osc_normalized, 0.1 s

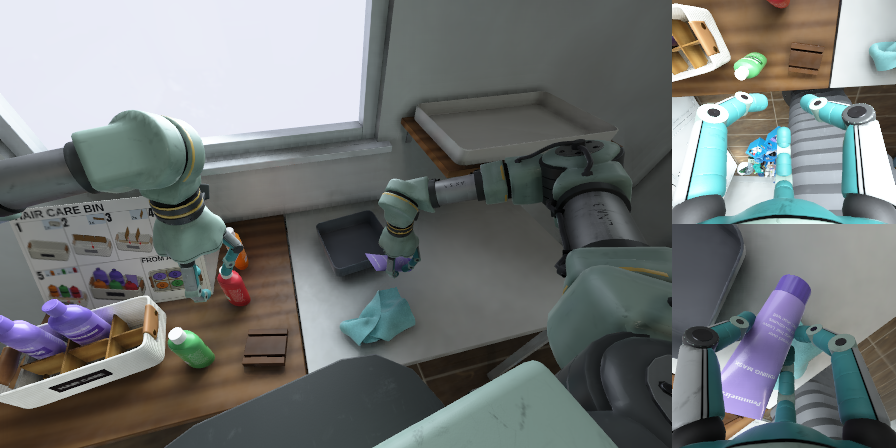R 436 -354 110, -5 -11 -99, -100 -5 6, 38, tips 0 -42 149, 13 13 147, -14 13 147. L 427 65 321, -1 9 -100, 24 -97 -9, 42, tips 0 29 146, 25 -14 146, -25 -15 147. Base. Head -23 46. Camera 101 -33 723, 64 -27 -72, -39 -92 0

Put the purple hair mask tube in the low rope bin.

[-0.013, 0.148, 0.022, 0.091, -0.003, 0.005, 0.68, 0.000, 0.000, 0.000, 0.000, 0.000, 0.000, 0.000, 0.000, 0.000, -0.005, -0.002, -0.008, 0.001, 0.002, -0.024, 0.40, 0.000, 0.000, 0.000, 0.000, 0.000, 0.000, 0.000, 0.000, 0.000, 0.000, 0.000, 0.000, 0.000, 0.000]
